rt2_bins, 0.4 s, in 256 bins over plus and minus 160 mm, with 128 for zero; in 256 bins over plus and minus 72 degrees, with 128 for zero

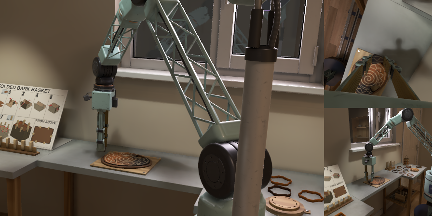R 666 -530 73, 2 0 -100, 26 -97 0, 47. Base. Camera -64 946 586, 29 -93 -21, -95 -31 5

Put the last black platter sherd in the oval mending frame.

0 45 101 122 128 127 169 192 128 128 128
